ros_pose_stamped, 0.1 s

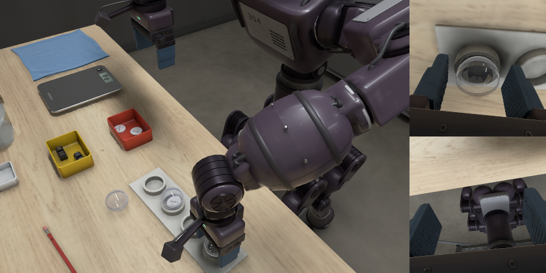R 595 34 234, 0 0 -100, 0 -100 0, 94. L 688 410 36, -1 0 -100, -1 -100 0, 62. Camera 902 692 628, -41 -61 -67, -83 56 -1
right_pose: {position: {x: 0.5947, y: 0.0343, z: 0.2340}, orientation: {x: 1.000, y: 0.000, z: 0.000, w: 0.000}}
right_gripper: {position: 0.0940}
left_pose: {position: {x: 0.6884, y: 0.4095, z: 0.0358}, orientation: {x: 1.000, y: -0.004, z: -0.005, w: 0.001}}
left_gripper: {position: 0.0622}

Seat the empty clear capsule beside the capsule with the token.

right_pose: {position: {x: 0.5947, y: 0.0342, z: 0.2341}, orientation: {x: 1.000, y: 0.000, z: 0.000, w: 0.000}}
left_pose: {position: {x: 0.6885, y: 0.4095, z: 0.0362}, orientation: {x: 1.000, y: -0.004, z: -0.004, w: 0.001}}
left_gripper: {position: 0.0621}
